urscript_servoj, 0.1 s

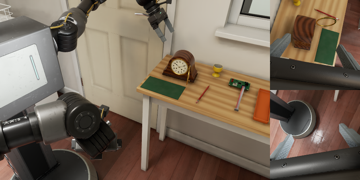R joints 103 3 -98 81 -67 41 -137, 460 55 919, -42 32 -85, 70 70 -8, 110. L joints 71 121 -52 113 -70 10 -75, 297 691 1027, 58 14 -80, 23 -97 0, 110. Torso joints 620. Camera 831 -210 1496, -50 60 -62, 77 64 0
servoj([1.7905, 0.0519, -1.7180, 1.4162, -1.1654, 0.7240, -2.3979]) # right
rq_move(1) # right
servoj([1.2455, 2.1087, -0.9045, 1.9647, -1.2146, 0.1736, -1.3112]) # left
rq_move(1) # left
set_torso([0.620])

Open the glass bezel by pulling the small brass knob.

halt
